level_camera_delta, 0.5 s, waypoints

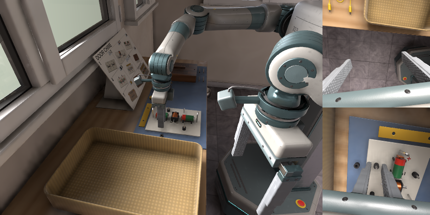R -1 556 643, 0 100 1, 18 -1 98, 26. L 185 377 258, 0 100 0, -6 0 100, 128. Base. Camera 1351, 0 60 80, 100 0 0

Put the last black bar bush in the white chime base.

R499463486499469500497 L500500500 B500500500
